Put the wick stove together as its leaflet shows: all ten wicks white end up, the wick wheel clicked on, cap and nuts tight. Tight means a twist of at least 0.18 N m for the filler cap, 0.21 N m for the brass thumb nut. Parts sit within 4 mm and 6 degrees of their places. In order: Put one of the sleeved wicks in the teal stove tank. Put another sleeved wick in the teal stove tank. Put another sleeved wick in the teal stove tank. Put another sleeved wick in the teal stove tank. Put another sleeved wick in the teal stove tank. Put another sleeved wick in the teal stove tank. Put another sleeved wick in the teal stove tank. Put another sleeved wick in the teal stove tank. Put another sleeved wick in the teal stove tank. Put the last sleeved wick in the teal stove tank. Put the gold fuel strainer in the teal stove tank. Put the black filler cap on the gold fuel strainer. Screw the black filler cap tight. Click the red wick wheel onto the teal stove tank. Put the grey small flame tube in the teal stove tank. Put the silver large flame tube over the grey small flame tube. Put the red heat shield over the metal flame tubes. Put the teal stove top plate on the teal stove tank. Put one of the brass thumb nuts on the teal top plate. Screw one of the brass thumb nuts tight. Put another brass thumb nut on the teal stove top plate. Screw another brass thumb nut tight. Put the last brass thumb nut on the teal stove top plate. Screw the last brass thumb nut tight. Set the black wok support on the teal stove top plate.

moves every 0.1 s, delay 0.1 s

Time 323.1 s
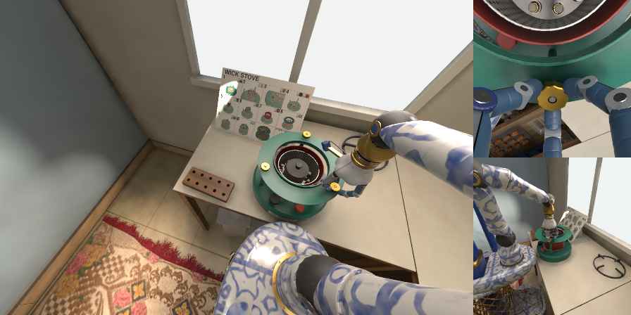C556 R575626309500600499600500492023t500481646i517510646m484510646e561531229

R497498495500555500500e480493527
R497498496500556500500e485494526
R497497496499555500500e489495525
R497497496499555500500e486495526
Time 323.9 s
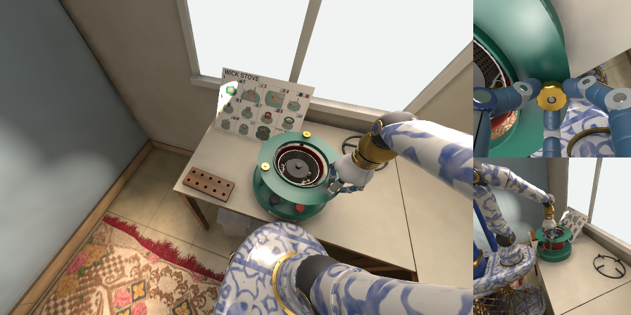C556 R575626309499600500513500401023t500480646i517510646m483510646e558530230

Rt500511495i488492494m511490493
Rt500509496i490494495m509492495
R498497496499498500500t500503499i497498499m503497499
R497497496500494500500t500499500i500501500m500501500
R497496496500482501500t500499500i501501500m499501500
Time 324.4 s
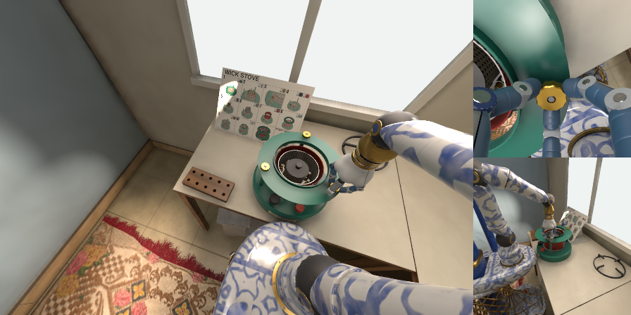C556 R575626309499600499516500401024t500479647i517510647m482510647e558530230

R497495496499468501500t500498499i502500499m499501499
R497495497499456501500t500499499i502500499m498501499e495496523
R497496496500448501500t500498500i503501500m497502500e497497522
R497498495500446501500t500498500i502501500
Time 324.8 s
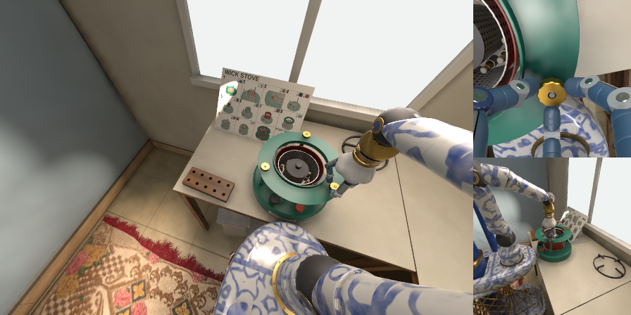C556 R575623309500600499565500424028t500477646i519511646m481511646e562531228

R497500495499445501500i502501500
R497501496499444501500t500499500m498501500
R498501496499444501500t500499500
R498501496499444501500
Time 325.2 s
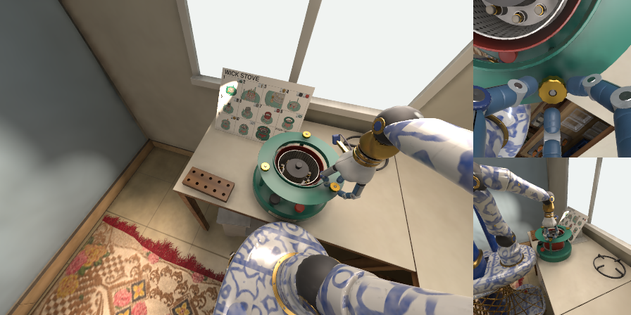C556 R575623309500600499600500500033t500475646i521512646m479512646e572535226

R498501496499445501500e524507518
R499501497500445501500e528510518
R499501498500444501500
R499501498499444500500
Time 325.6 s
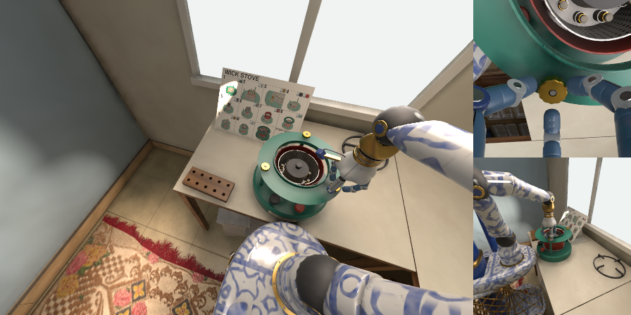C556 R575623309501600500566500575034t500475646i522513646m478513646e586542225

R498501498499445500500
R498501498499445501500
R499501498499444501500
R499501498500445500500
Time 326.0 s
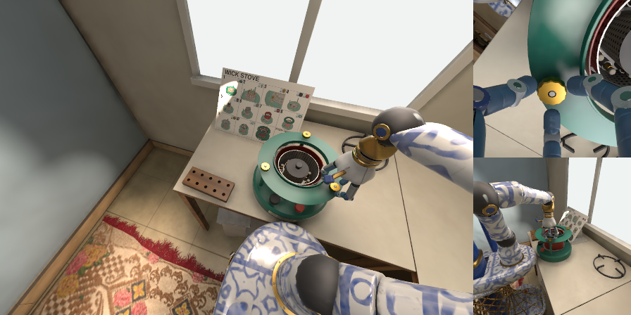C556 R575623309501600500485500599034t500475646i522513646m478513646e601553228

R499500498500445500500
R499500499500444500500
R499500499499445500500
R499501498499445500500e525532533
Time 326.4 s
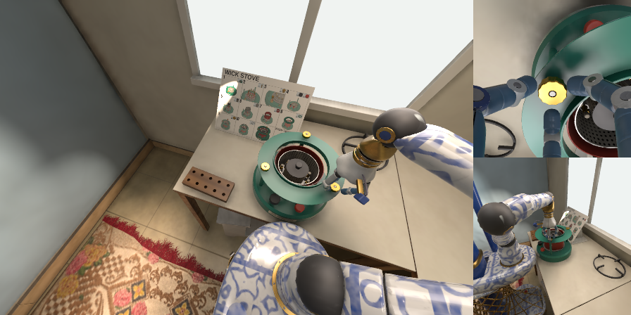C556 R575623309500600501415500553034t500475646i522513646m478513646e613566233

R499501498500445500500
R499502499500445500500e513522527
R499503499499445500500e505509520
R499504498499445500500e504507518
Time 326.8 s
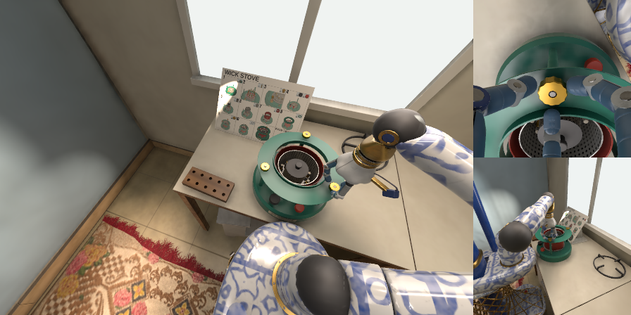C556 R575624309500600501404500470034t500475646i522513646m478513646e619575238

R499505498500449500500e504506516
R500503498500468500500e502502514
R500501498500489500500
hold
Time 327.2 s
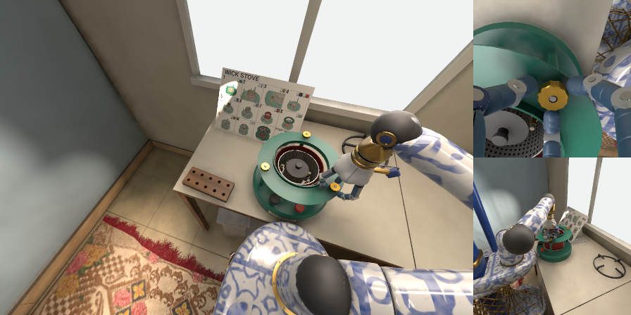C556 R575626309500600500438500421034t500475646i522513646m478513646e620577239

hold
R499500498500503500500t500502500i499499500m502499500
R499500498500504500500t500505500i497498500m504498500
R499500499501503500500
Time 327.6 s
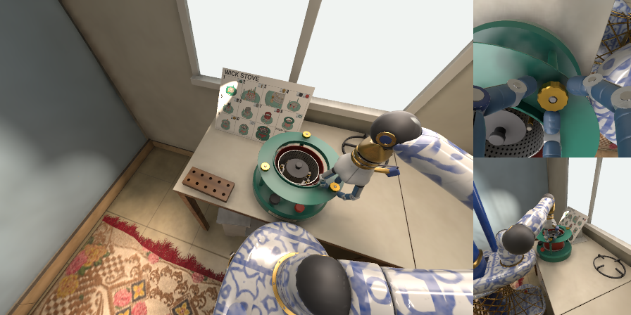C556 R575626309500600500436500423033t500475646i521512646m478512646e620576238

R499500499501505500500t500505500i497498500m504498500
R499500498500517500500t500505500i497498500m504498500
R499500498500531501500i501501500m499500500
R500499498501544500500t500503498i496499498m503497498
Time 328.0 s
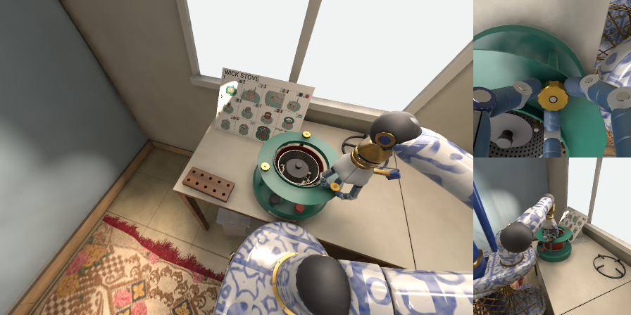C556 R574626309500600500422500437026t500480647i519510647m482511647e617572236

R500500497501552500500t500507496i489495495m509494495
R499500497501554500500t500512494i483491492m515491492
R499499497501555500500t500513494
R499499498501556500500m514493493
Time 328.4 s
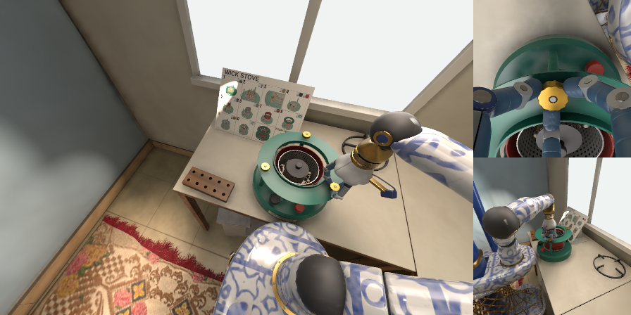C556 R575626309500600500400500500023t500481646i518510646m483509645e610562231

R499499497501555501500
R499498497501555501500m514494493
R498498497500555500500
R498498497500555500500e469474516
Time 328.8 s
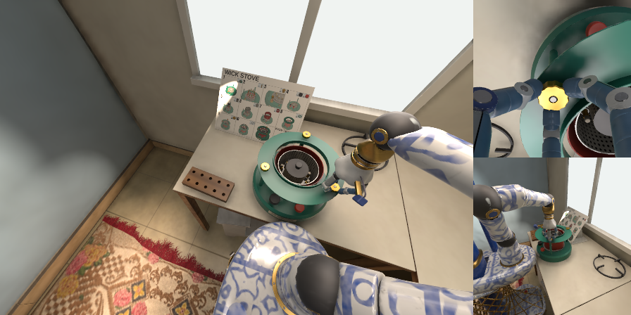C556 R575626309501600500444500583023t500481646i518510646m483509645e592545227

R498498497501555500500
R497498496501555500500
R497498496500555500500
R497498496500554501500i486491492
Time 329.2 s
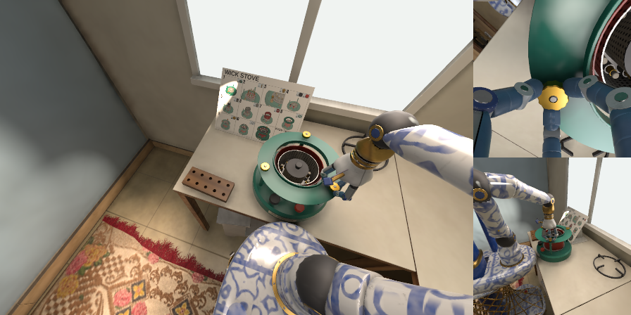C556 R575626309501600499526501597023t500482646i518510646m483509646e577537227

R497498496500555500500
R497498496500555500500
R497498496500555500500e464486528
R497498496500555500500e465487529
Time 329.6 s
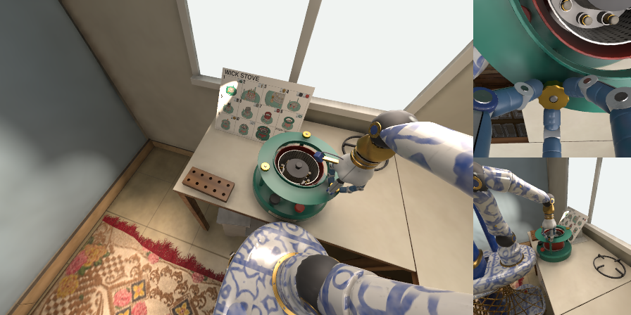C556 R575626309500600499590501544023t500481646i518510646m483509646e565532229

R497498496500555500500e470489530
R498498496500555500500e474491529
R498498496500556500500e480493528
R498498496499556500500e484494527
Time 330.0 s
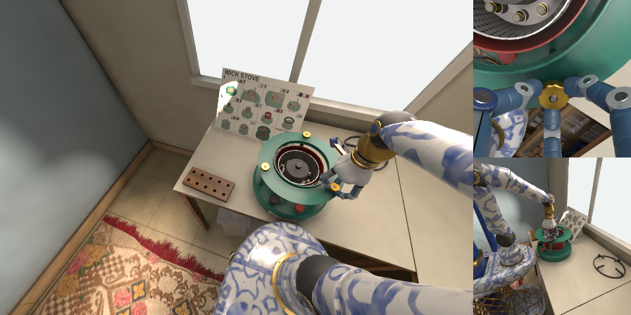C556 R574626309499600499596500471023t500481646i518510646m484509646e560531230

R498498496499556500500e487495525
R498497496500555499500
R499497496500551499500
R499498496500532500500
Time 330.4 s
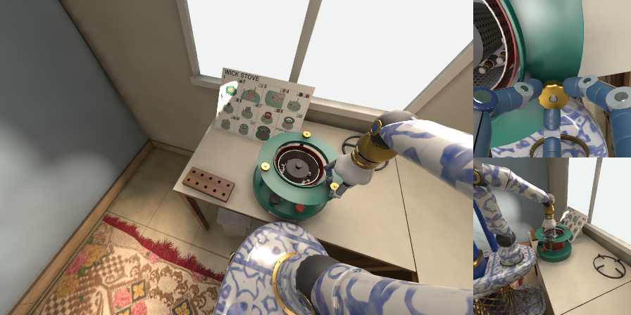C556 R574626309499600500531500405023t500481646i518510646m484509646e558530230

hold
hold
hold
R498500496500500500500
hold
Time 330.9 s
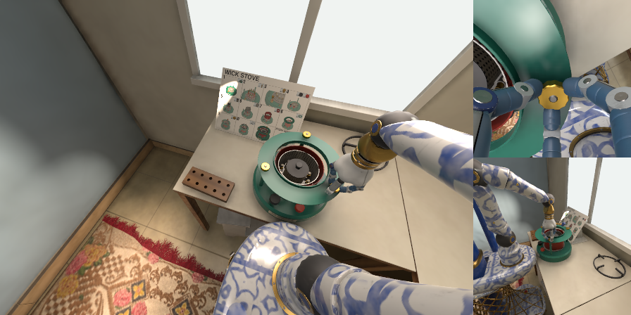C556 R574626309499600500513500401023t500481646i518510646m483509646e558530230

hold
hold
R498500496i485491492m514494494
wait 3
R498498496499498501500t500509496i489493495m510496496
R498496495499493501500t500503499i497498499m503499499
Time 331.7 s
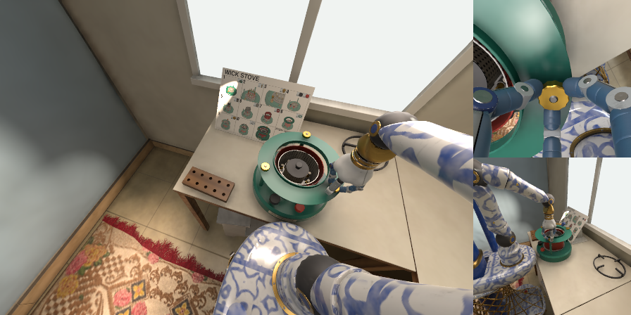C556 R574626309499600500514500401023t500481646i518510646m484509646e558530230

R498495495499481501500t500499500i501500500m499500500
R498494495500469501500t500499500i501500500m499501500e493496523
R498494496500457501500t500499499i502501499m499502499e495496521
R497496496500448501500t500498499m499502499e500497521
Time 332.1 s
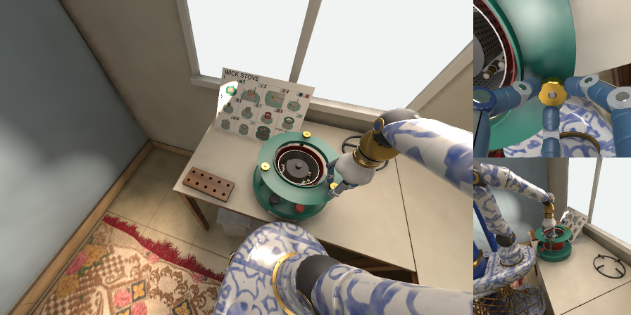C556 R575624309499600500556500417026t500479646i520511646m482510646e561531229

R497499495499444501500t500497500i502501500m498502500e503498521
R497500495499444501500t500496500m497502500e506499520
R497500496500445501500i501501501
R498501496500445501500t500498500m498501500
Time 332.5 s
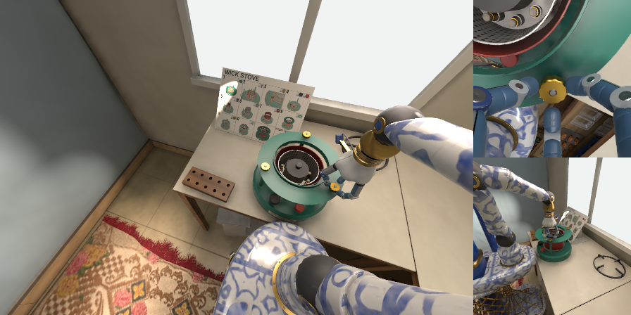C556 R574623309500600499599500489032t500476646i521512646m479512646e569534227

R498501496499445501500
R498501497499444501500m499500501
R499501497500445501500
R499501497500445500500
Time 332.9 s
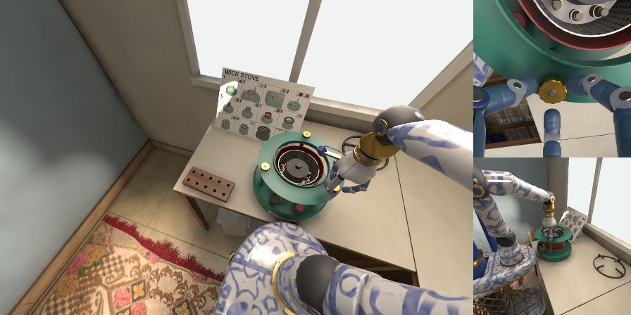C556 R575623309500600499580500560034t500475646i522512647m478513646e579538226

R498501498500445500500
R498501499499445500500
R499501498499444500500
R499501498499444500500
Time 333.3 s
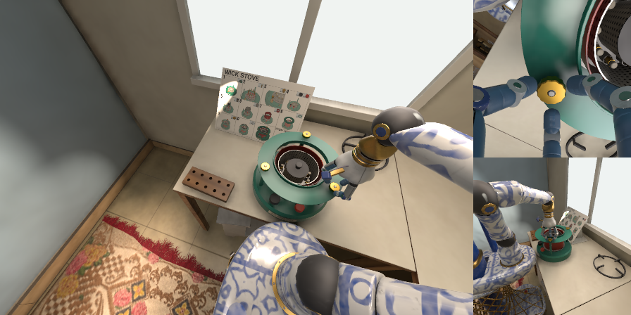C556 R575623309501600500507500600034t500475646i522512647m478512647e594547226

R499501498499445500500
R499500499499445501500
R499500498500445501500
R499501498500445500500
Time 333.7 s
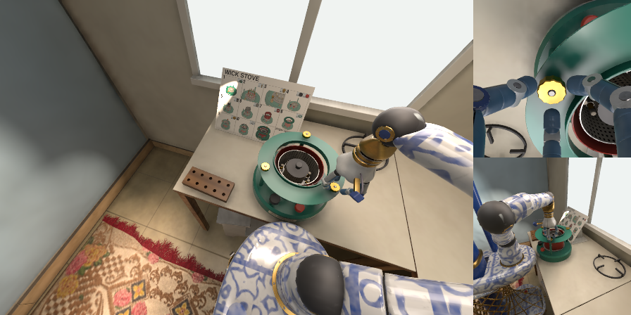C556 R575623309500600500428500570034t500475646i522512647m478512647e608560230

R499501498499445500500
R499500499499445500500
R499501499500445500500e513520526
R499503498500445500500e506510520
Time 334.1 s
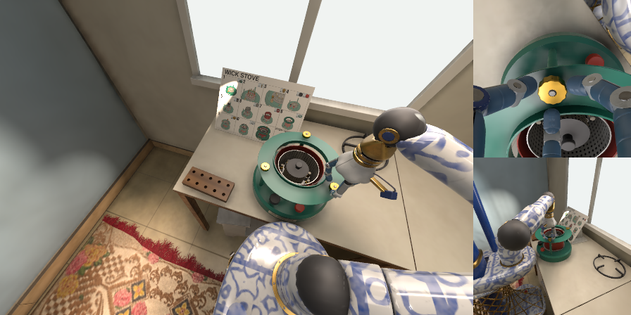C556 R575624309500600501402500481034t500475646i522512647m478512647e619575238

R499505498500445500500e503505516
R500505499500449500500e503506517
R500503499500469500500e503506517
R499501498500489500500
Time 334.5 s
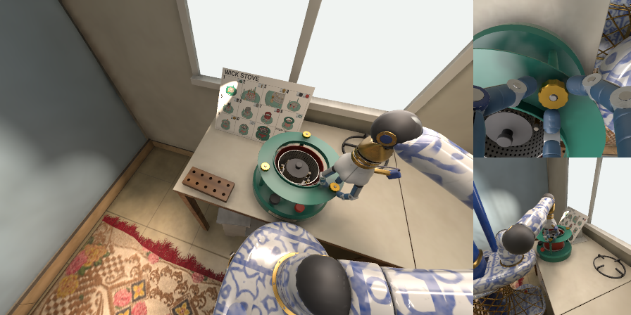C556 R575625309499600500437500422034t500475646i522512647m478512647e620577239

hold
hold
R500500498500503500500t500502501i497499500m503499500
R499500498500504500500t500504501i496498500m505497500
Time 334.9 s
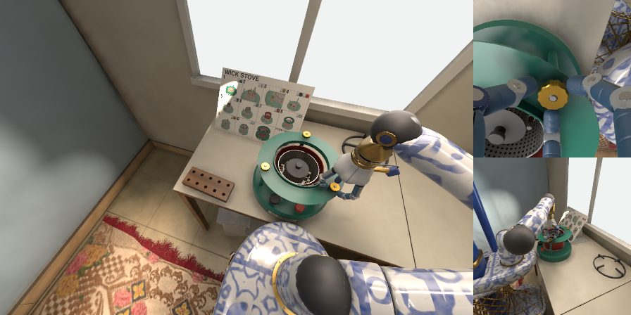C556 R575625309500600500437500422034t500475646i521512647m478512647e620577239

R499500498500503500500t500504500i496498500
R499500499501505500500t500506500i496497500m505497500
R499500499501517500500t500503500i499500500m505497500
R499500498500531501500t500502499i496498498m503498498
